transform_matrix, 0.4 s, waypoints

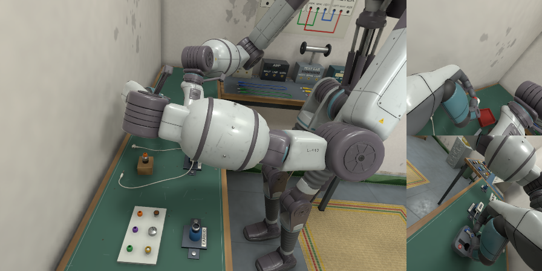R 518 6 27, 20 -4 -98, 17 98 -1, 5, tips 24 37 133, 27 70 135, 9 54 86. L 609 -16 157, -57 -69 -45, -76 65 -4, 0, tips 25 -44 133, 28 -68 136, 8 -55 80. Camera 668 675 489, -25 -80 -55, -97 24 9
right matrix: -0.963 0.174 0.204 0.518 0.169 0.985 -0.042 0.006 -0.208 -0.007 -0.978 0.027; gripper: 0.005; thumb: 0.024 0.037 0.133; index: 0.027 0.070 0.135; middle: 0.009 0.054 0.086
left matrix: -0.319 -0.756 -0.571 0.609 -0.321 0.653 -0.686 -0.016 0.892 -0.035 -0.451 0.157; gripper: 0.000; thumb: 0.025 -0.044 0.133; index: 0.028 -0.068 0.136; middle: 0.008 -0.055 0.080

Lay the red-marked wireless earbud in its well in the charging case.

right matrix: -0.961 0.182 0.210 0.520 0.184 0.983 -0.011 0.002 -0.208 0.029 -0.978 0.077; gripper: 0.014; thumb: 0.024 0.032 0.134; index: 0.026 0.082 0.135; middle: 0.009 0.054 0.092
left matrix: 0.004 -0.827 -0.563 0.611 -0.145 0.556 -0.818 -0.006 0.989 0.085 -0.117 0.175; thumb: 0.026 -0.047 0.132; index: 0.028 -0.064 0.134; middle: 0.008 -0.055 0.079
